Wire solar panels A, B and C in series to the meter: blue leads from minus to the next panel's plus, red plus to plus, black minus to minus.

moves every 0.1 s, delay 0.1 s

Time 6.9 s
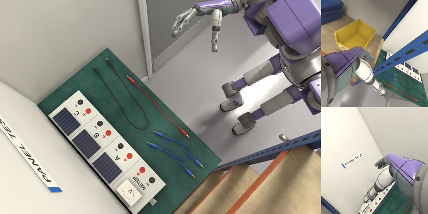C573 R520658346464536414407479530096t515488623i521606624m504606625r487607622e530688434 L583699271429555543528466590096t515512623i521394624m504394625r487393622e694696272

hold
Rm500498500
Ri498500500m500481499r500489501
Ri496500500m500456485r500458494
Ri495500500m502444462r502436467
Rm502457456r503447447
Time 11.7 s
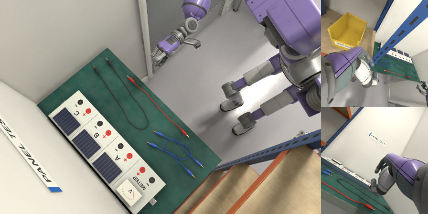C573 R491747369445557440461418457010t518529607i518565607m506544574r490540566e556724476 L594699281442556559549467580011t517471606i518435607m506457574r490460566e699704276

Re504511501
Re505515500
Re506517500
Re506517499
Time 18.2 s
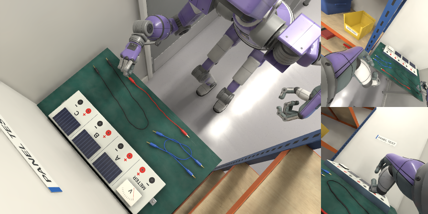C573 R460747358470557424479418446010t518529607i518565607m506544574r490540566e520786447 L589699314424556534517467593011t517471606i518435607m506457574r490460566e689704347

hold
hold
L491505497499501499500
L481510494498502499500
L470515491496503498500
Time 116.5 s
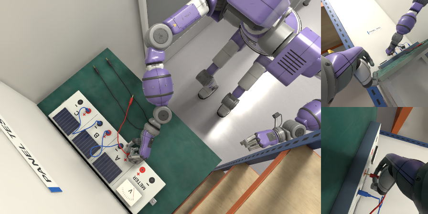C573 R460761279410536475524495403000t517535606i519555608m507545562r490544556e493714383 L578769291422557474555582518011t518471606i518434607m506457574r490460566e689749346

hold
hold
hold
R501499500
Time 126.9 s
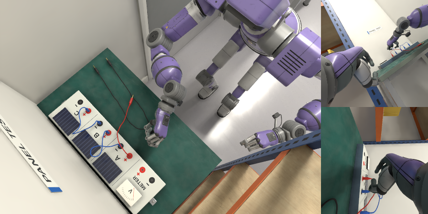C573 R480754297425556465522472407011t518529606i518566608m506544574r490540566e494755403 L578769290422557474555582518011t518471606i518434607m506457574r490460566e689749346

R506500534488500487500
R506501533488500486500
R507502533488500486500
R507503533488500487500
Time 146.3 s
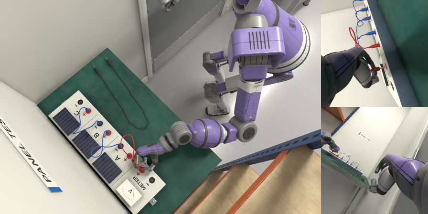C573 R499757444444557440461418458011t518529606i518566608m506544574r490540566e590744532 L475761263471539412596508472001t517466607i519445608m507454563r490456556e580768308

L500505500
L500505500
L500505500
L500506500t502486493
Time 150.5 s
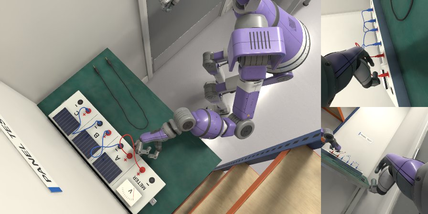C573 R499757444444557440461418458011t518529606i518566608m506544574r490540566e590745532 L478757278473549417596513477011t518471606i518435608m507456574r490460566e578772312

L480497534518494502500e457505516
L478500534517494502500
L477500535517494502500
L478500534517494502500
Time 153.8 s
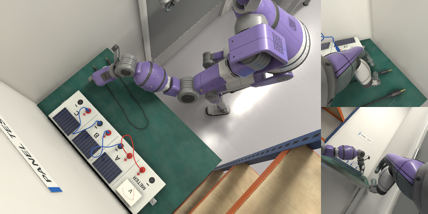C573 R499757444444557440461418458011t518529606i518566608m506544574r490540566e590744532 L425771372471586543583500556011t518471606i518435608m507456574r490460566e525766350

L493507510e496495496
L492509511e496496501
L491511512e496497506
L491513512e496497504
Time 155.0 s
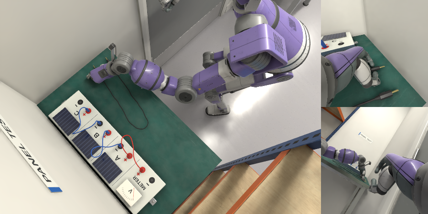C573 R499757444444557440461418458011t518529606i518566608m506544574r490540566e590744532 L420781379471586543583501556011t518471606i518435608m507456574r490460566e523764350

hold
Li501505500
Li501505500
Lt500499500
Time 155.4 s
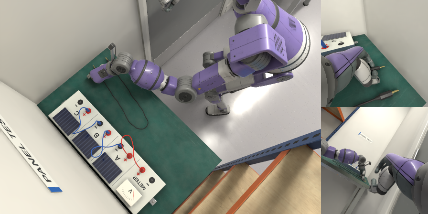C573 R499757444444557440461418458011t518529606i518566608m506544574r490540566e590744532 L420781379472586542583500556004t518467606i518439608m507456574r490460566e522764350

Lt500498500i499500500
Lt500499499i500503499
Lt500496498i501506498m500500497r500499498
Lt501494496i502508496r500500497
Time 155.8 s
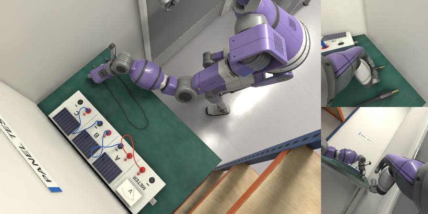C573 R499757444444557440461418458011t518529606i518566608m506544574r490540566e590744532 L420781380472586543583500556002t518466606i518442608m507456574r490460566e522764350

Lt500494498i501507497m500500497
Lt500497499i500504498m500500497r500500497
Li500503499m500500497r500500497
Li501504499m500500497
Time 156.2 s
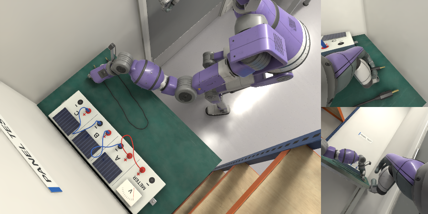C573 R499757444444557440461418458011t518529606i518566608m506544574r490540566e590744532 L420781379472586543583500556001t518466606i519444607m507456570r490460563e522764350

Lt500496498i501505498m500500497r500499497
Lt500495498m500500497
Lt501494498i501506497m500500497r500499497
Lt500497499i500504498m500500497
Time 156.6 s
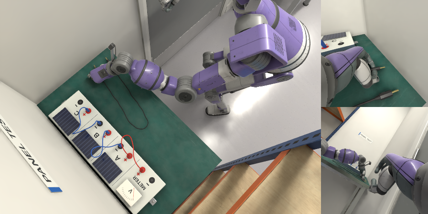C573 R499757444444557440461418458011t518529606i518566608m506544574r490540566e590744532 L420781379472586543583500556001t518466606i519443608m507456566r490459559e522764350

Lt501496498i501505497m500499498r500499498
Li500504498
Lt500496498i501505498r500499499
Lt500497499i501503499r500499500
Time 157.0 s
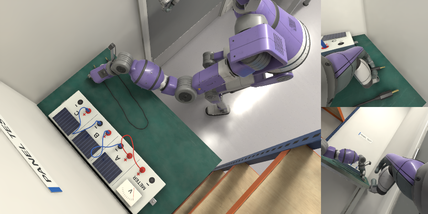C573 R499757444444557440461418458011t518529606i518566608m506544574r490540566e590744532 L420781379472586543583500556001t518466606i519444607m507455563r490458556e522764350

Li501504498
Lt500494498i501506497m500500501
L500499500t501490495i502510494
L500497500t501489495i502511494
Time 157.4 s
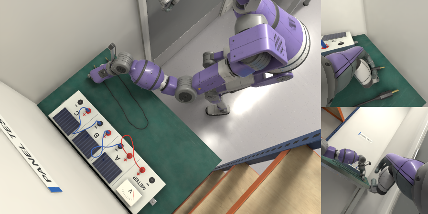C573 R499757444444557440461418458011t518529606i518566608m506544574r490540566e590744532 L420781379472586543583500556001t518466606i519444608m507455564r490457557e522764350

L500494500t501489494m500500499
L500491500r500500499
L500486500
L500482500
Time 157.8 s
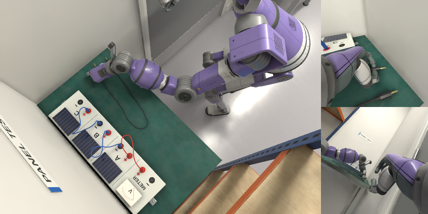C573 R499757444444557440461418458011t518529606i518566608m506544574r490540566e590744532 L420778379472586543583500556001t517466606i522444608m507455563r490457556e522764350

L500480500
L500480500
L500482500
L500487500
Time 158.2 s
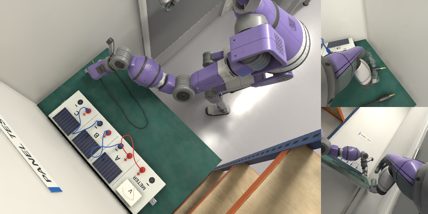C573 R499757444444557440461418458011t518529606i518566608m506544574r490540566e590744532 L420769379471586543583500556001t517466606i522444608m507455563r490457556e520761350

L500493500
L499495500t502488494i499511493
hold
hold
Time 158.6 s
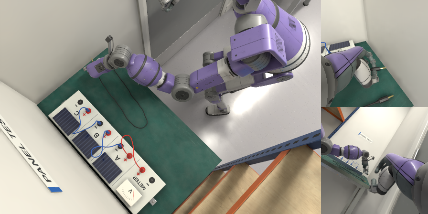C573 R499757444444557440461418458011t518529606i518566608m506544574r490540566e590744532 L420766379471586543583500556001t517466606i524444608m507455563r490457556e518759350

Lt504488493
hold
hold
hold
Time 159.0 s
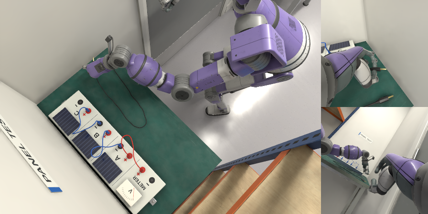C573 R499757444444557440461418458011t518529606i518566608m506544574r490540566e590744532 L420766379472586543583500556000t516465606i525445607m507455563r490457556e518759350

Lt506488493i496510493
hold
hold
Li501510495
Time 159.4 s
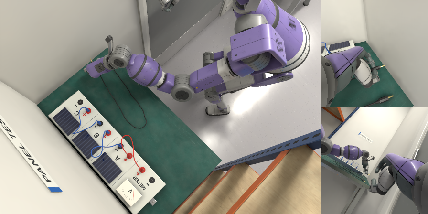C573 R499757444444557440461418458011t518529606i518566608m506544574r490540566e590744532 L420766379472586543583500556000t520465606i519444607m507455563r490457556e518759350

hold
hold
L500497498497501500500t500489495i498512492
L499494495493502499500
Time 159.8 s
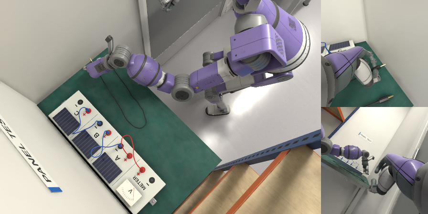C573 R499757444444557440461418458011t518529606i518566608m506544574r490540566e590744532 L420766379472586542583500556001t521465606i524444609m507455563r490457556e518759350

L498491491489503497500
L498489489486503497500t502488494i497512491
L498488487484504497500
L497487487482505496500
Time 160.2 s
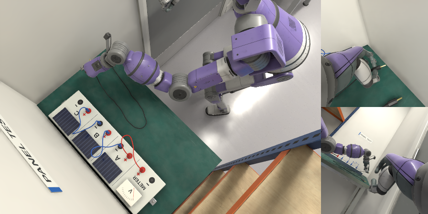C573 R499757444444557440461418458011t518529606i518566608m506544574r490540566e590744532 L419762375476593527586507551001t520465606i522444608m507455563r490457556e515754349

L497487487482504496500i500510493
L497487487482504496500
L497488487483504496500i502509495
L497487487483505497500
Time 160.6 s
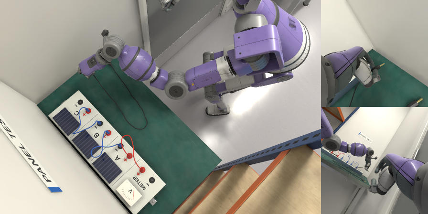C573 R499757444444557440461418458011t518529606i518566608m506544574r490540566e590744532 L418757368483598502589515542000t521465606i519444608m507455563r490457556e511746348

L498488487482505497500
L497488486482504496500t500489495i502510494
L496491486482504496500e495484497
L496495485483504497500
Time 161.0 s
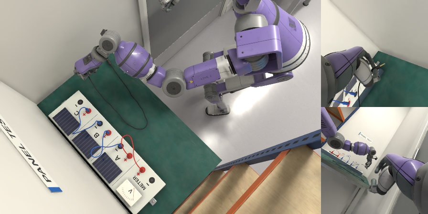C573 R499757444444557440461418458011t518529606i518566608m506544574r490540566e590744532 L417752361487596477593520532000t521465606i521444608m507455563r490457556e508739348

L495496483482505497500i500512492
L495496484482505496500
L495497484483504496500
L495497484483504497500i502510493
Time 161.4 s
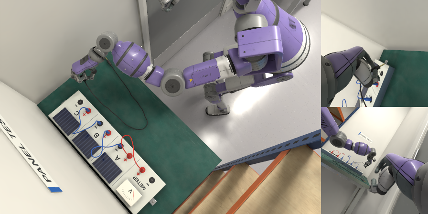C573 R499757444444557440461418458011t518529606i518566608m506544574r490540566e590745532 L415750353490587452596522519000t520465606i519444608m507455563r490457556e507735347

L495497483482504497500
L495497483483504496500
L495497484483505496500
L495499484482505497500
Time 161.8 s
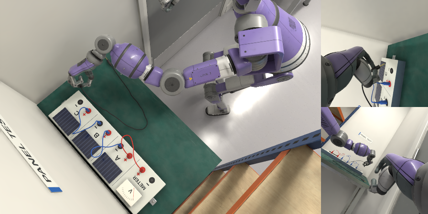C573 R499757444444557440461418458011t518529606i518566608m506544574r490540566e590745532 L413748345490572432598520508000t520465606i519444608m507455563r490457556e507733346

L493502485482505497500
L491506486482504496500
L489509488483504496500
L489511490484504497500
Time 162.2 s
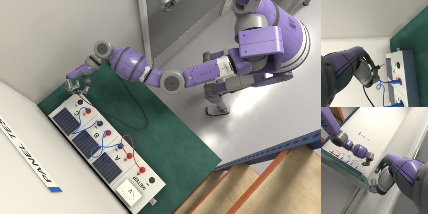C573 R499757444444557440461418458011t518529606i518566608m506544574r490540566e590745532 L409748338489552415599515496000t520465606i519444608m507455563r490457556e507733346

L492517493487504498500
L496522497491503498500
L499518499495501499500
L499509500t500490495
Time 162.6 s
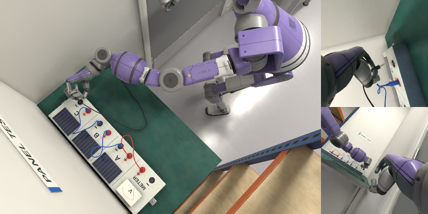C573 R499757444444557440461418458011t518529606i518566608m506544574r490540566e590745532 L406755335486537408599510489000t520465606i519444608m507455563r490457556e507735349

L500504500500501500500
hold
L500500499500500500500
hold
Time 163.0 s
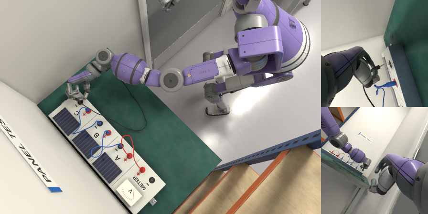C573 R499757444444557440461418458011t518529606i518566608m506544574r490540566e590745532 L406757335485536408599510488000t520465606i519444608m507455563r490457556e507736350

L500500501
hold
hold
L500500500500500497500
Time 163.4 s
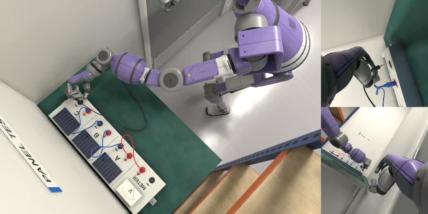C573 R499757444444557440461418458011t518529606i518566608m506544574r490540566e590745532 L406757335485536408599511489000t520465606i519444608m507455563r490457556e507736350

L499501500499500495500
L499501501499500492500
L499501501499500490500
L499501501499500491500
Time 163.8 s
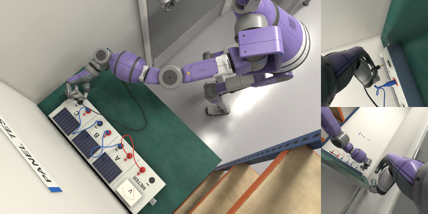C573 R499757444444557440461418458011t518529606i518566608m506544574r490540566e590745532 L406757335489536407599501489000t520465606i519444608m507455563r490457556e506735352

L500502500499500493500
L500500500500500495500t499490495i502511493
L500500500
L500500500500500499500
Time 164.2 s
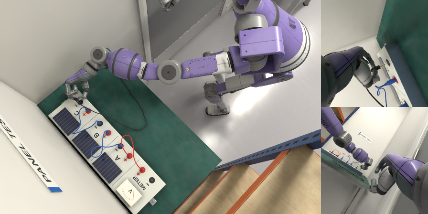C573 R499757444444557440461418458011t518529606i518566608m506544574r490540566e590745532 L406758335492536407599492489000t519465606i522444608m507455563r490457556e505732356

hold
hold
hold
Lt503489494
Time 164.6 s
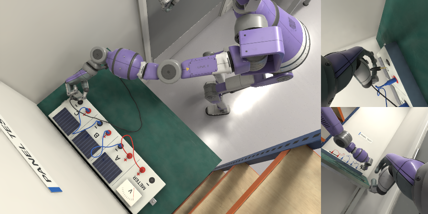C573 R499757444444557440461418458011t518529606i518566608m506544574r490540566e590745532 L406758335493536407599491489000t517465606i524445607m507455563r490457556e505731357

hold
hold
hold
hold
L499500500500500503500t504489494i497511493
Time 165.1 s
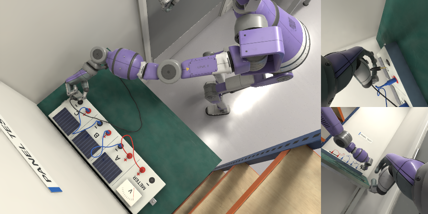C573 R499757444444557440461418458011t518529606i518566608m506544574r490540566e590745532 L406758335493536407599491489000t517465606i525445607m507455563r490457556e505731357

L498501499501500506500
L497501498501500509500
L496501497501500511500i502510494
L496500497501500510500
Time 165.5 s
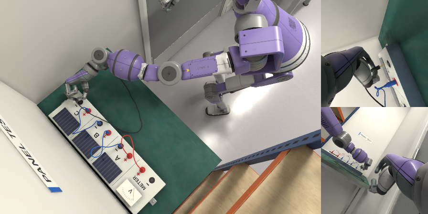C573 R499757444444557440461418458011t518529606i518566608m506544574r490540566e590745532 L405758335490536407599500489000t520465606i519444608m507455563r490457556e505733355

L497500498501500508500
L498500499501500506500
L499500499500500503500
hold
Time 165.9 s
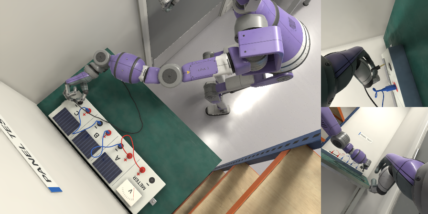C573 R499757444444557440461418458011t518529606i518566608m506544574r490540566e590745532 L403758334485537408599512489000t520465606i519444608m507455563r490457556e506735353

L500500500
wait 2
L501500500500500498500
L502501501500500495500
L503501502499500493500
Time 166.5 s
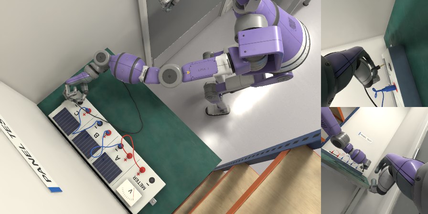C573 R499757444444557440461418458011t518529606i518566608m506544574r490540566e590745532 L403758334485536408599512489000t520465606i519444608m507455563r490457556e506735353

L503501502499500493500
L503501502499500493500
L503501502499500492500
L502502501499500493500
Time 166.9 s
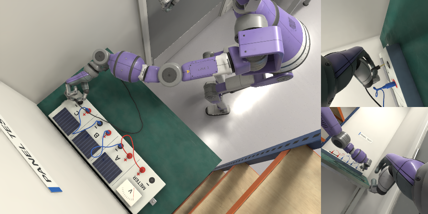C573 R499757444444557440461418458011t518529606i518566608m506544574r490540566e590745532 L405759334489536407599501489000t520465606i519444608m507455563r490457556e505734355

L502503501500500495500
L501504500500500497500
L501505500t500489495i502511493
L500505501
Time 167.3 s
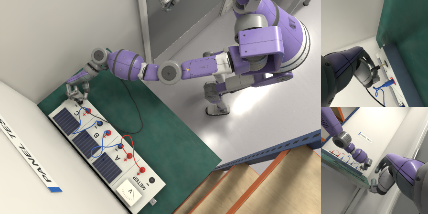C573 R499757444444557440461418458011t518529606i518566608m506544574r490540566e590745532 L406760335492536407599493488000t520465606i519444608m507455563r490457556e505733356

L500505502
L500505502
L500505502
L500506502
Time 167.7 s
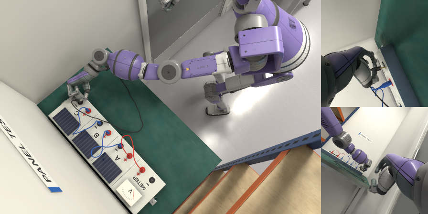C573 R499757444444557440461418458011t518529606i518566608m506544574r490540566e590745532 L406762335492536407599493489000t517465606i525445607m507455563r490457556e505734357

L500506501t505488493i497512492
L500505500t506485491i497514490
Lt507483490i499516488
Lt508481490i504518486
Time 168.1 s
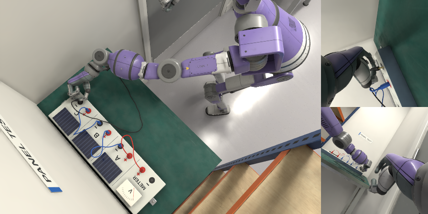C573 R499757444444557440461418458011t518529606i518566608m506544574r490540566e590745532 L406763336492536407599493488000t515464605i519444608m507455563r490457556e505734359

Lt508479488i505520484
Lt508477486i505522482
hold
L500505499
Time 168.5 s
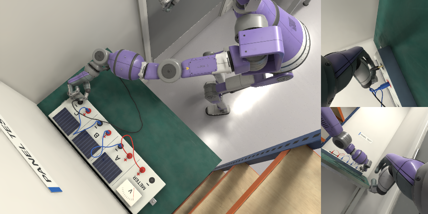C573 R499757444444557440461418458011t518529606i518566608m506544574r490540566e590745532 L406763336492536407599493488000t515464604i519444608m507455563r490457556e505734358

L501507499i505522482
L501510500
L501512500
L501513501
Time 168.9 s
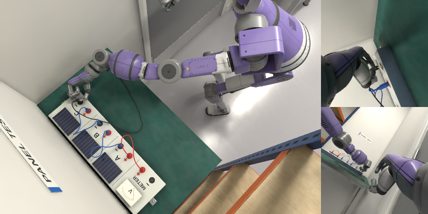C573 R499757444444557440461418458011t518529606i518566608m506544574r490540566e590745532 L406764336492536407599493488000t514463604i519444608m507455563r490457556e505734358

L501512502
L500506501t504482489i504517488
L501506500t504486493i503514492m500500499
L501505499i503513492
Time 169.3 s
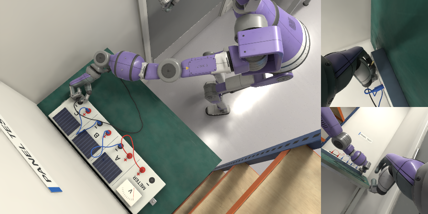C573 R499757444444557440461418458011t518529606i518566608m506544574r490540566e590745532 L406768336492536407599493488000t516459603i520449605m507455563r490457556e505736360

Lt504484490i504515489
Lt504482487i504517486
Lt505480485i505519484
L501505498m500500501
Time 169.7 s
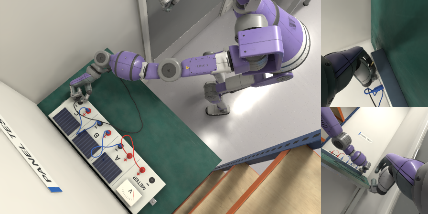C573 R499757444444557440461418458011t518529606i518566608m506544574r490540566e590745532 L406768336491536407599494488000t516459604i519450606m507455562r490457556e505736360

L501504499t505478485i505520484
L500501500
L500500500500500500500t504481487i504517486m500500501r500500501
Lt503493496i502506494m500501505r500501505
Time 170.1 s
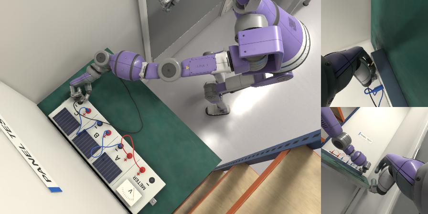C573 R499757444444557440461418458011t518529606i518566608m506544574r490540566e590745532 L406768337492536407599493488000t516458605i519450607m507455563r490457556e505736360

Lt502506500i499492499m499501509r500500507
Lt501510502i498488501m499501510r500502508
Lm499500508r500502506
Li499492500m500500507
